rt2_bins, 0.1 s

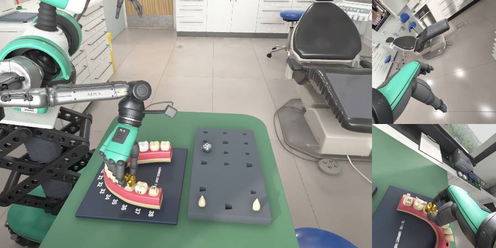R 332 -533 87, -1 0 -100, -59 -81 1, 13, tips 16 28 124, 17 66 126, 6 45 62, -10 43 56, -22 41 51. L 408 435 279, 0 0 -100, -100 0 0, 96, tips 15 12 123, 21 -106 124, 4 -106 125, -13 -107 122, -28 -104 102. Base. Camera 365 -1063 584, 18 82 -55, 97 -22 -1

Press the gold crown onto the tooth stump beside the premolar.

0 128 128 127 128 128 128 255 128 128 128 128 128 128 128 128 128 128 128 128 128 128 128 128 128 128 128 128 128 0 128 128 128 128 128 128 128 128 128 128 128 128 128 128 128 128 128 128
